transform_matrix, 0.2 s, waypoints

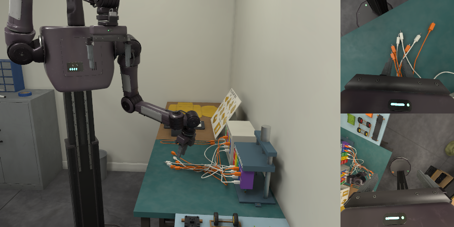R 443 37 591, 0 0 -100, 0 -100 0, 110. L 224 436 88, -26 -14 -96, -45 89 0, 27. Base. Camera 1366 -211 706, -85 44 -29, 45 89 0
right matrix: 1.000 0.000 -0.002 0.443 0.000 -1.000 -0.002 0.037 -0.002 0.002 -1.000 0.591; gripper: 0.110
left matrix: -0.852 -0.454 -0.259 0.224 -0.434 0.891 -0.135 0.436 0.292 -0.003 -0.956 0.088; gripper: 0.027
base: 0.000 0.000 0.000

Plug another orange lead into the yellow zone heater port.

right matrix: 1.000 0.000 -0.001 0.443 0.000 -1.000 -0.001 0.036 -0.001 0.001 -1.000 0.591
left matrix: -0.670 -0.692 -0.267 0.217 -0.643 0.721 -0.258 0.426 0.371 -0.002 -0.929 0.068
